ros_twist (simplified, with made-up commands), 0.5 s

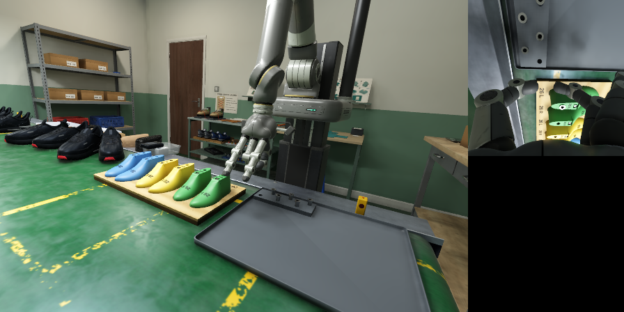R 429 31 101, 5 0 -100, 99 9 5, 26, tips 0 -26 158, 30 125 157, 0 24 160, -30 125 157. Base. Camera 1006 359 317, -78 -57 -26, -60 80 7

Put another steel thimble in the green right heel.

twist: {linear: {x: -0.093, y: 0.085, z: -0.075}, angular: {x: 0.00, y: 0.00, z: 0.00}}
gripper: {position: 0.026}
thumb: {thumb_x: 0.000, thumb_y: 0.000, thumb_z: 0.000}
index: {index_x: 0.000, index_y: 0.000, index_z: 0.000}
middle: {middle_x: 0.000, middle_y: 0.000, middle_z: 0.000}
ring: {ring_x: 0.000, ring_y: 0.000, ring_z: 0.000}
cmd_vel: {linear: {x: 0.000, y: 0.000}, angular: {z: 0.000}}
